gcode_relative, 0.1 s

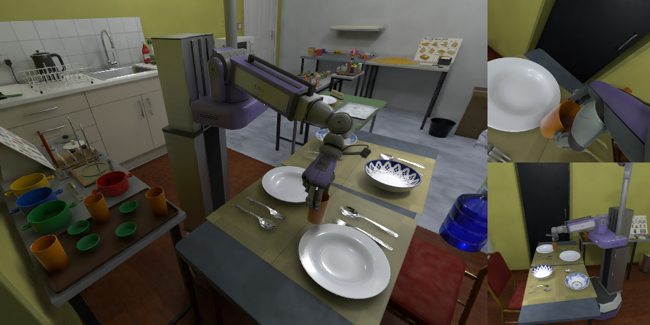R 496 -278 121, 0 -1 -100, -23 -97 1, 50, tips 15 13 122, 24 77 123, 6 78 123, -8 29 64, -17 31 57. Base. Camera 564 -867 609, -41 74 -53, 89 46 -3

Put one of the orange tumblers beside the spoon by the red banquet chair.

G91 G1 X4.4 Y23.4 Z0.1 A0.0 B0.0 C0.0 S34.7
